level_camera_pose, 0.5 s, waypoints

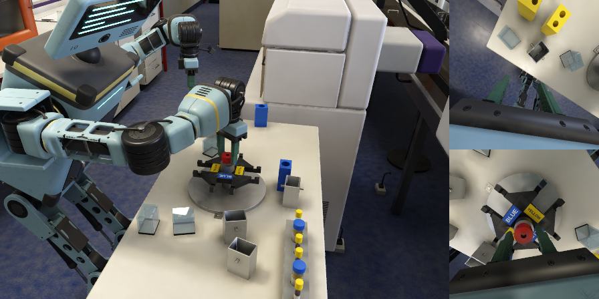R 16 599 957, 0 100 -1, -68 0 73, 46. L -121 533 1337, 0 100 0, 18 0 -98, 59. Base. Camera 727, 1 52 86, 100 -1 0
R504650489500600499432500573046 L470633584500600500518500402059 B500500500

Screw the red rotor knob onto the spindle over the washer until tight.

R504650489500600499432500573026
